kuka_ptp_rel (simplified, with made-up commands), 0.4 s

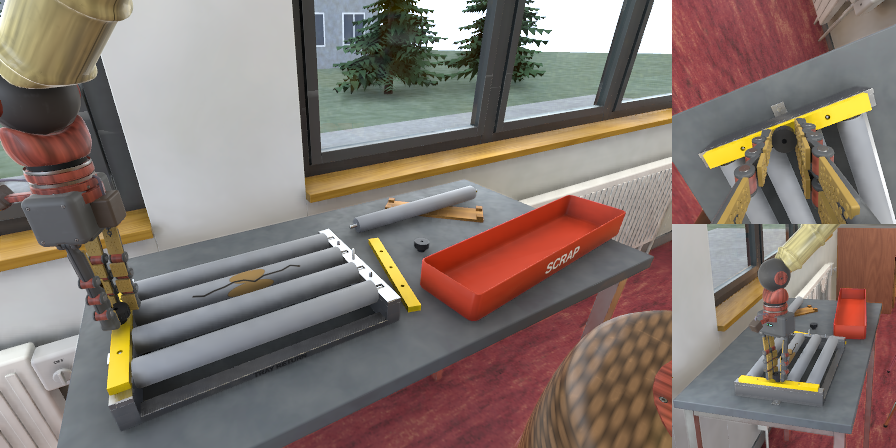R joints -29 33 26 69 0 51 153, 637 337 937, 1 0 -100, 83 -55 0, 27. Torso joints 244. Camera 141 354 1254, 68 -57 -46, -66 -75 -3

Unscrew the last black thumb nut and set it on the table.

PTP_REL {A1 -0.06, A2 -0.10, A3 0.06, A4 0.13, A5 -0.03, A6 -0.20, A7 -51.03}
GRIP(17.6)
